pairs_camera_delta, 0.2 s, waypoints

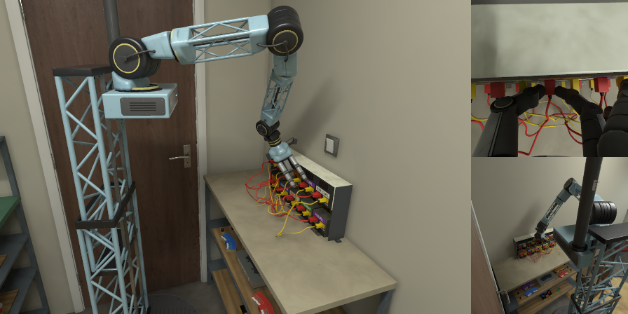R 262 81 1416, 42 81 40, 24 33 -91, 15, tips 0 -19 175, 30 126 156, 0 19 177, -30 121 161. Base. Camera 737, 2 -94 -34

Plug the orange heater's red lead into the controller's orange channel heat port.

position x=+12 y=+1 z=+5 rotation rx=+0.0 ry=+0.0 rz=-0.3 grip=-15 thumb thumb_x=+0 thumb_y=+23 thumb_z=-11 index index_x=+0 index_y=-1 index_z=+0 middle middle_x=+0 middle_y=-37 middle_z=-19 ring ring_x=+0 ring_y=+0 ring_z=+0 | base forward=+0 left=+0 turn_left=+0.0
